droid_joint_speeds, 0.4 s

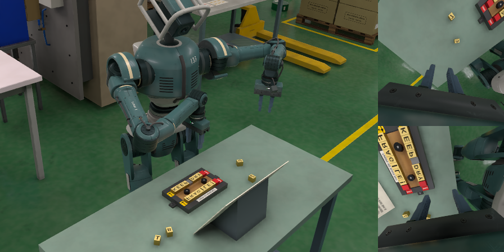R joints 71 9 -90 126 -107 98 10, 232 20 144, -1 0 -100, -96 -27 1, 55. L joints 83 89 -70 137 99 -99 7, 288 328 260, 0 0 -100, -66 -75 0, 30. Torso joints 489. Base. Camera 1511 -843 1163, -72 47 -52, 52 85 6

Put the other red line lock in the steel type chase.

done
